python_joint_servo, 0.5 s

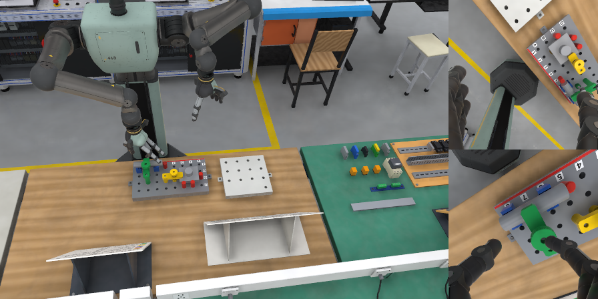R joints 101 5 -110 98 -69 8 118, 461 33 158, 1 0 -100, 42 91 1, 52, tips 0 -36 145, 23 102 130, 0 34 146, -23 102 129. L joints 153 58 -136 127 -82 30 -75, 405 330 353, 0 0 -100, 72 -69 0, 126, tips 0 76 145, 23 -74 147, 0 -74 147, -23 -74 147. Torso joints 790. Base. Camera 1481 222 1379, -63 11 -77, 13 99 4
right.servo_j([1.765, 0.084, -1.921, 1.718, -1.209, 0.134, 2.063])
right.gripper.move(0.052)
right.move_thumb(0.000, -0.036, 0.145)
right.move_index(0.023, 0.102, 0.130)
right.move_middle(0.000, 0.034, 0.146)
right.move_ring(-0.023, 0.102, 0.129)
left.servo_j([2.668, 1.016, -2.367, 2.219, -1.431, 0.516, -1.314])
left.gripper.move(0.126)
left.move_thumb(0.000, 0.076, 0.145)
left.move_index(0.023, -0.074, 0.147)
left.move_middle(0.000, -0.074, 0.147)
left.move_ring(-0.023, -0.074, 0.147)
torso.move(0.790)
base.move(0.000, 0.000, 0.000)

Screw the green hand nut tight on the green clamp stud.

right.servo_j([1.829, 0.200, -1.905, 2.012, -1.210, 0.109, 1.851])
right.gripper.move(0.062)
right.move_thumb(0.000, -0.041, 0.145)
right.move_index(0.023, 0.103, 0.129)
right.move_middle(0.000, 0.038, 0.146)
right.move_ring(-0.023, 0.103, 0.129)
left.servo_j([2.667, 1.017, -2.369, 2.217, -1.431, 0.514, -1.316])
